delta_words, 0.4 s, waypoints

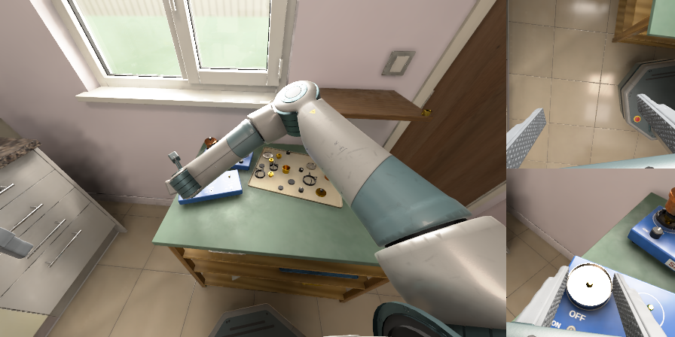R -263 513 471, -35 67 65, 88 0 47, 61. L -503 329 113, 0 100 0, 99 0 17, 128. Base. Head -10 43. Camera 1354, 0 69 73, 100 0 0

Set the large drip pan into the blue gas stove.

R down 11 close 10 L right 0 tipaway 0 B500500500
